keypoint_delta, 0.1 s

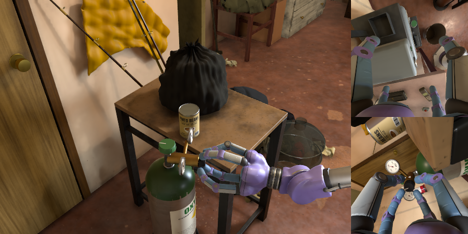R 54 696 672, -94 -1 34, -33 31 -89, 43, tips 0 -31 179, 31 1 179, -2 31 179, -30 -2 179. L -165 518 66, 0 100 0, 23 0 97, 195, tips 0 110 179, 110 0 179, 0 -110 179, -110 0 179. Camera 1410, -3 61 79, 100 5 0

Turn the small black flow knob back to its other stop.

R500499500509491526489510474t500485500i515499500m501515500r484502500 L500500500
